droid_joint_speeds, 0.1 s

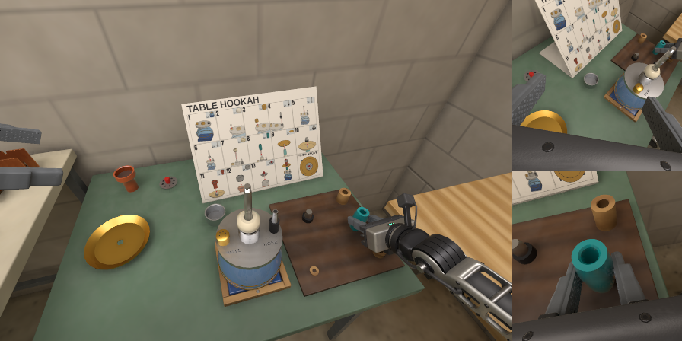R joints -3 47 -22 103 -152 26 17, 482 -279 42, 78 24 -57, 30 -96 0, 34. L joints 8 46 37 133 -86 97 -12, 361 290 365, 58 -58 -57, -71 -71 0, 110. Torso joints 410. Base. Head 0 43. Camera 123 0 558, 73 0 -68, 0 -100 0

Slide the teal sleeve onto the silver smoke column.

[0.21, 0.48, -0.16, 0.54, 0.55, 0.22, -0.17, 1.00, 0.00, 0.00, 0.00, 0.00, 0.00, 0.00, 0.00, 0.00, 0.000, 0.000, 0.000, 0.00, 0.00, 0.00]
